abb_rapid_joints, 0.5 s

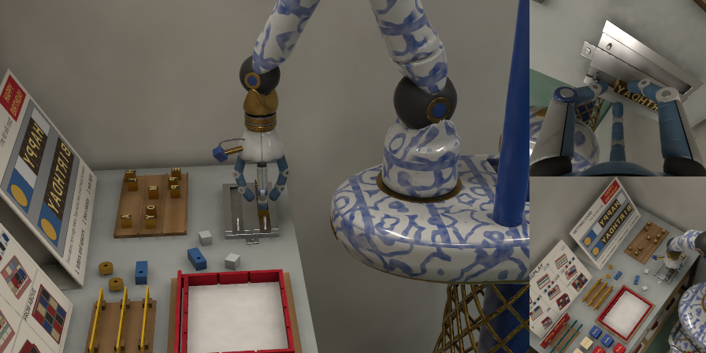R joints -14 17 -26 139 17 27 66, 354 -51 58, 0 1 -100, -4 -100 -1, 34, tips 0 -24 146, 22 12 147, -22 13 147. Torso joints 527. Base. Camera 454 1406 851, -6 -89 -46, -100 8 -2
MoveAbsJ [-13.9,16.6,-26.2,138.6,17.3,27.4,65.7], vmax, fine, tool0;
g_MoveTo 33.7;
Set_thumb [0.0,-24.5,146.3];
Set_index [21.5,12.2,146.6];
Set_middle [-21.8,12.7,146.6];
Set_torso [527.5];
Set_base [0.0,0.0,0.0];

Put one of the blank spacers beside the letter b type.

MoveAbsJ [-32.0,21.6,-28.0,130.0,19.7,32.0,98.8], vmax, fine, tool0;
g_MoveTo 34.0;
Set_thumb [0.0,-25.0,147.2];
Set_index [21.4,12.6,146.8];
Set_middle [-21.6,12.5,146.5];
